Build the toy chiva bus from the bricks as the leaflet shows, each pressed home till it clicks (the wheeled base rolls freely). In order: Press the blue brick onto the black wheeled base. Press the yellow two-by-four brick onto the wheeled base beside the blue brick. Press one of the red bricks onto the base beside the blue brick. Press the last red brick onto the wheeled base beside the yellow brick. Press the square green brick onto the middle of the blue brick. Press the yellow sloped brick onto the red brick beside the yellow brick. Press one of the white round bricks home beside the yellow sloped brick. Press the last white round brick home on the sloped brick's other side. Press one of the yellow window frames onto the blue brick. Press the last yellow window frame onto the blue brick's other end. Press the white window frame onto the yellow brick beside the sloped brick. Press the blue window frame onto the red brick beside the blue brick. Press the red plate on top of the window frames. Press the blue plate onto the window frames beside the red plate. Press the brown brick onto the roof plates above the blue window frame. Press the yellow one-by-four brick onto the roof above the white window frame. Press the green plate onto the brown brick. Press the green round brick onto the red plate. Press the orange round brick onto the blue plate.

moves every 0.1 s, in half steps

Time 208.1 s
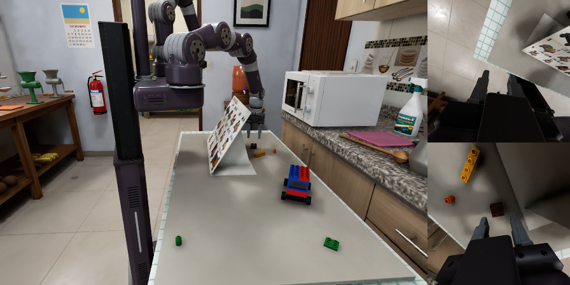C520 R555601535500600500402500522045e527488502 L479536589500600500532500405040e457425551

hold
R499500496
R499500496
hold
hold
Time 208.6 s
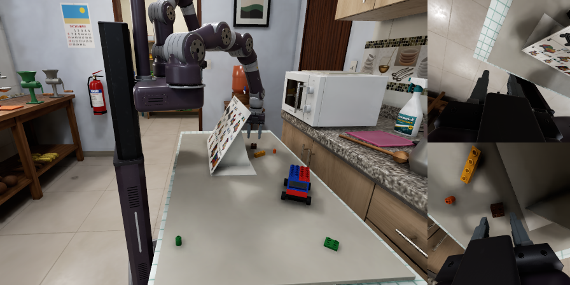C520 R555601535500600500402500522045e528488502 L479536589500600500532500405040e457425551

R499514496
R500532494
R500540494
R500540494
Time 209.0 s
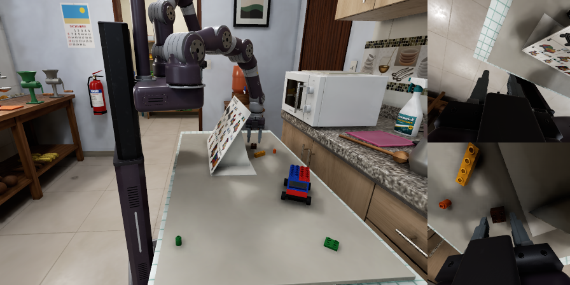C520 R555608534499600500402500522045e528493502 L479536589500600500532500405040e457425551

R499538496
R497530497
R499516498
hold
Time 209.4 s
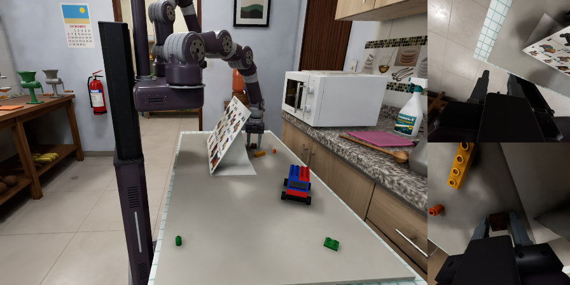C520 R555613534500600500402500522045e528500502 L479536589500600500532500405040e457425551

hold
R499498498500500500476
hold
hold
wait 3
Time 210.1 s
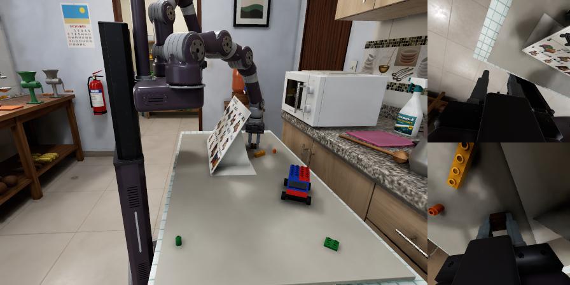C520 R555613534500600500402500522031e528500502 L479536589500600500532500405040e457425551

R501472489502498499500
R503446476502494499500
R512438447500482500500
R522446415498472501500
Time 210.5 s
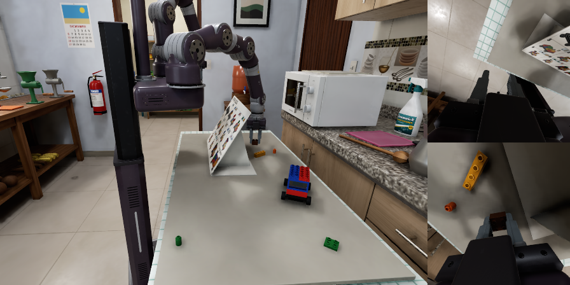C520 R557605529501600501401500515031e530489499 L479536589500600499532499405040e457425551

R526452398498466501500
R526454393497464500500
R526454393497464500500
R526454396497464500500
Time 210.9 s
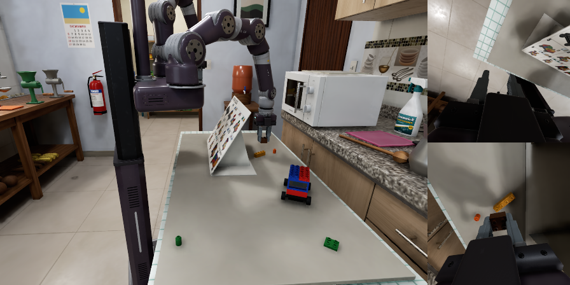C520 R563595508500600501400500490031e536476487 L479536589500600499532500405040e457425551

R525454394497464500500
R523456393497466500500
R522460391498464501500
R519464391498464501500
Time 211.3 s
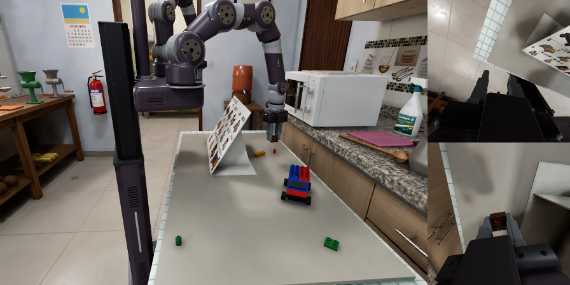C520 R568586486500600501406500465031e541466472 L479536589500600499532499405040e457425551

R515472386497464500500
R508478384497464500500
R503486384497462500500
R500494384497462500500
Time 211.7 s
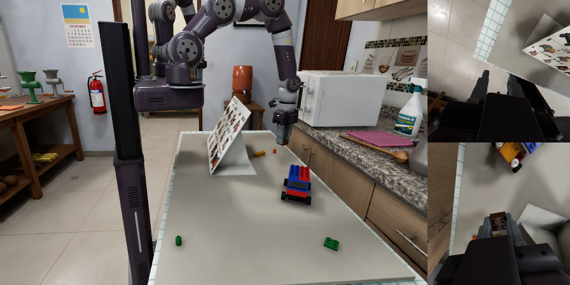C520 R571581462500600501419500441031e543460456 L479536589500600499532500405040e457425551

R496500382497464500500
R493504382497464500500
R493504382500464500500
R492504380500464500500
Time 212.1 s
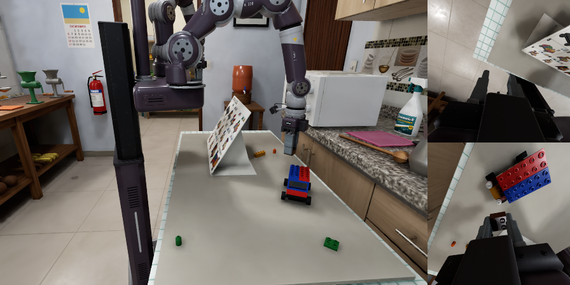C520 R570582441500600501435500424031e544460439 L479536589500600500532500405040e457425551

R490506382497466500500
R490506387497466500500
R493504406497472500500
R494502431497480500500
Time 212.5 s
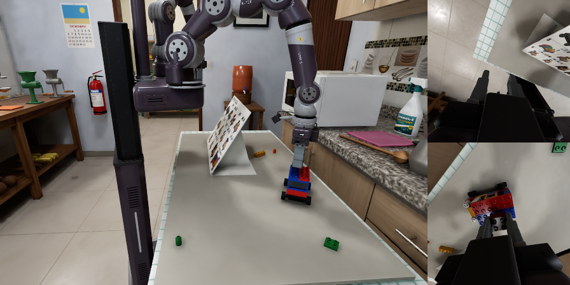C520 R569583415500600501458501409031e542462423 L479536589500600500532500405040e457425551

R496500461497488500500
hold
hold
hold
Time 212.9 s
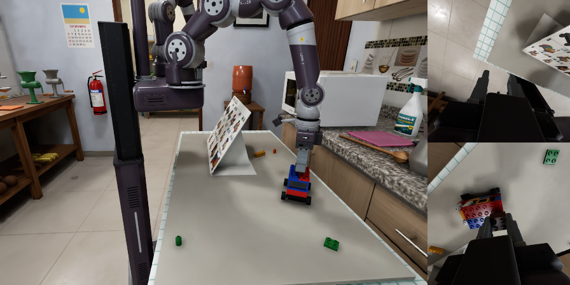C520 R569584411500600500463500407031e542462420 L479536589500600500532500405040e457425551

hold
hold
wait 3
R498504504
R500512506
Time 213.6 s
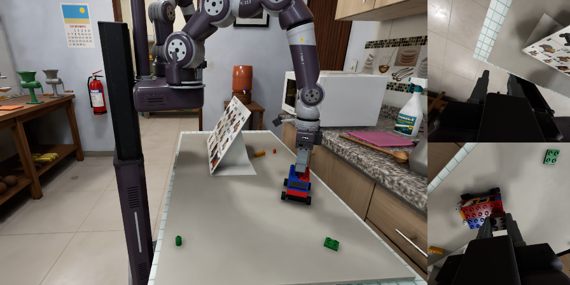C520 R569584411500600500463500407031e542463420 L479536589500600500532500405040e457425551

R501514504
R501512502
R500508500
R497504500
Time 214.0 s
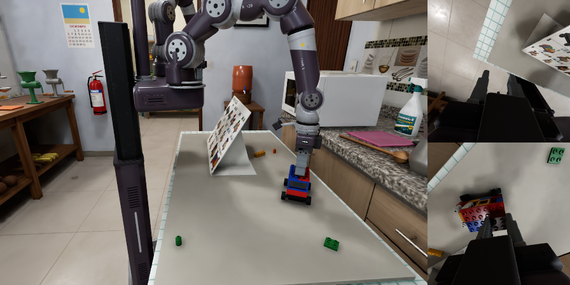C520 R570587411500600500463500407031e543465420 L479536589500600500532500405040e457425551

hold
hold
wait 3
R498500501
hold
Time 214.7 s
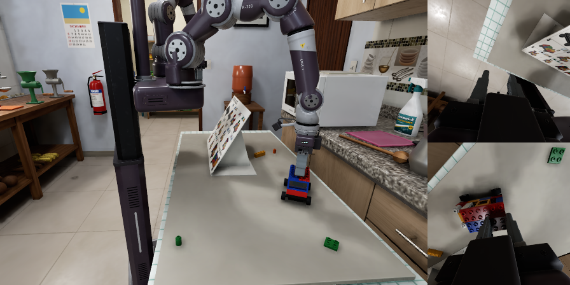C520 R569587411500600500463500407031e543466420 L479536589500600500532500405040e457425551

R497502500
R497504500
R497504500
R500502500
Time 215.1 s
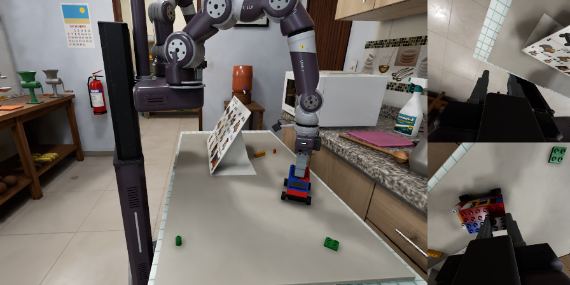C520 R569588411500600500463500407031e543466420 L479536589500600500532500405040e457425551

hold
hold
R499502498
hold
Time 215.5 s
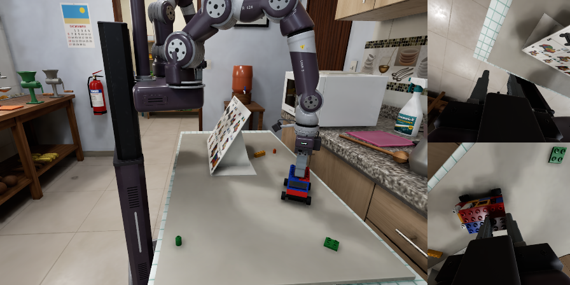C520 R569588411500600500462500407031e544466420 L479536589500600500532500405040e457425551

hold
hold
hold
hold
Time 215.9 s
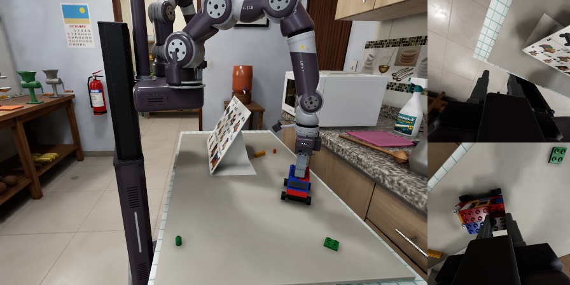C520 R569588411500600500463500407031e544467420 L479536589500600500532500405040e457425551

R498504501
R498508501
R497512500
R497516500
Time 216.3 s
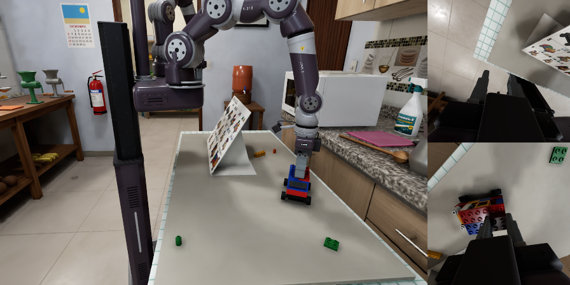C520 R569589411500600500463500407031e544467420 L479536589500600500532500405040e457425551

R497516500
R497518500
hold
R497520500
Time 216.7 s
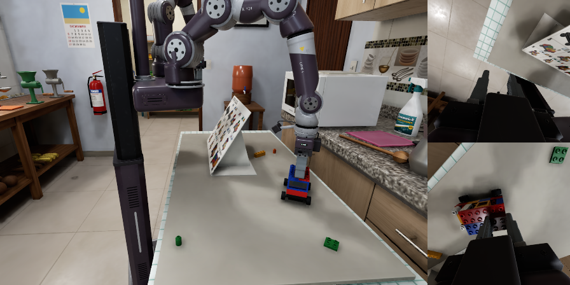C520 R570589412500600500463500407031e544468420 L479536589500600500532500405040e457425551

hold
hold
hold
R497512500
R497504500
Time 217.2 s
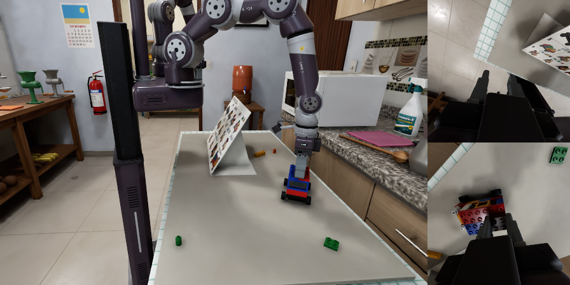C520 R570589412500600500463500407031e544468420 L479536589500600500532500405040e457425551

R497500500
R497498500500500500510
R497498500500500500509
hold
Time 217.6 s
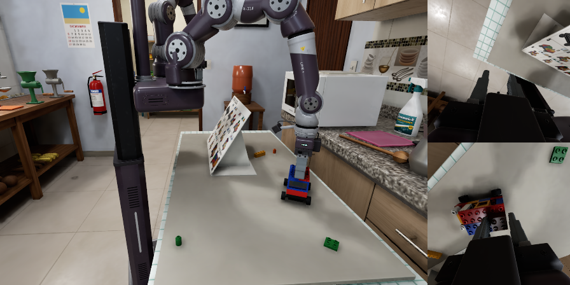C520 R569589412500600500463500407040e544467420 L479536589500600500532500405040e457425551

hold
hold
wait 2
R499474508
R500452521500504500538
